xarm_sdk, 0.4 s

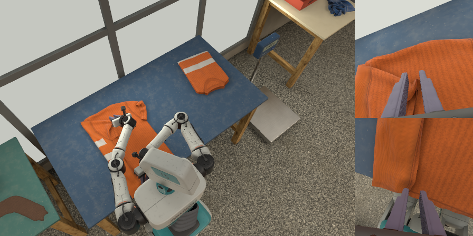R 238 42 43, -20 24 -95, 6 -96 -26, 22. L 739 -40 48, 75 15 -65, -2 -97 -24, 22. Base. Camera -229 217 1684, 37 -32 -87, -62 -79 3
right.set_servo_cartesian([238.2, 41.7, 42.6, -164.8, 10.4, 6.2])
right.set_gripper_position(146)
left.set_servo_cartesian([738.5, -40.4, 48.3, -159.4, -46.0, -16.3])
left.set_gripper_position(149)
base.move(0.0, 0.0, 0.0)

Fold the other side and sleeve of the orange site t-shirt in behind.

right.set_servo_cartesian([242.8, 33.9, 60.4, -164.9, 9.9, 6.2])
left.set_servo_cartesian([734.4, -39.4, 64.3, -159.3, -46.5, -16.9])
base.move(0.2, 0.0, 0.0)
